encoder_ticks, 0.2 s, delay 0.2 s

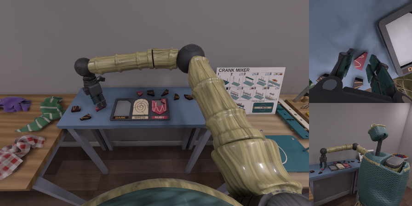R joints 98 14 80 88 -82 -82 134, 750 139 41, 0 0 -100, -87 -50 0, 45. Torso joints 574. Head -16 44. Camera 129 -23 566, 69 -20 -69, -28 -96 0
3167,2202,2960,3053,1119,1110,3570,45,574,1865,2545

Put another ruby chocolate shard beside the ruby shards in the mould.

3156,2202,2960,3052,1108,1113,3576,45,573,1865,2545
